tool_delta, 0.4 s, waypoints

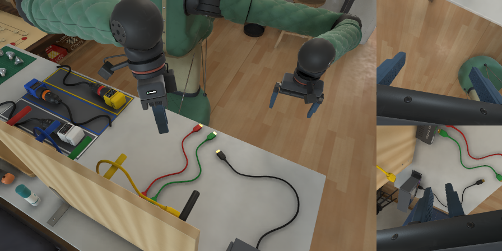R -54 435 344, 15 95 -28, -12 30 95, 22. L 334 622 554, 0 100 0, -94 0 35, 110. Camera 743, 0 79 61, 100 0 0

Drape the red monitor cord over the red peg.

R486556599484497451500 L500500500500500500500
